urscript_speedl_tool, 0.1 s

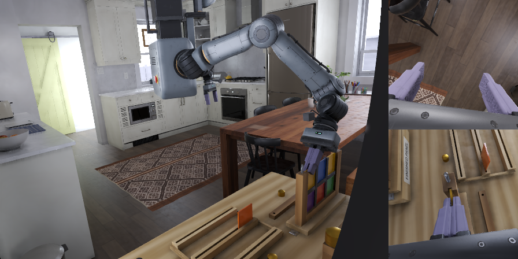R 317 342 715, -48 78 -41, -65 0 76, 3. L 105 301 1832, 12 99 -6, -58 2 -81, 94. Base. Camera 520, -2 26 96, 100 8 0

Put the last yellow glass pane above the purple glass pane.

speedl(in_tool([-0.005, 0.001, 0.004, 0.00, 0.00, 0.00]), a=5) # right
rq_move(155) # right
speedl(in_tool([0.000, 0.000, 0.000, 0.00, 0.00, 0.00]), a=5) # left
rq_move(0) # left
set_base([0.000, 0.000, 0.00])
